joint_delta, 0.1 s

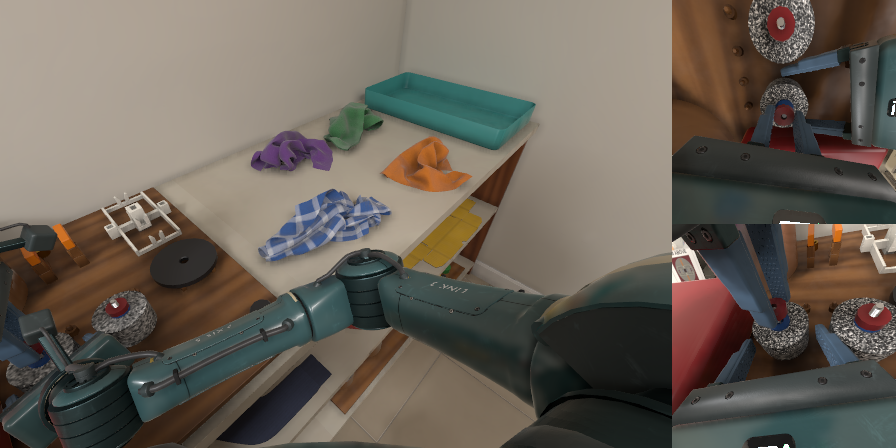R joints 56 -2 -89 94 3 -68 70, 443 205 902, 71 49 -52, 57 -82 0, 84. L joints 97 49 -102 103 93 -82 148, 463 220 948, 1 -1 -100, -100 -9 -1, 27. Torso joints 394. Base. Camera 104 -38 1330, 67 -34 -66, -46 -89 0

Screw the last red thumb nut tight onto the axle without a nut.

R498490501470499521498500 L491499497500492508501473
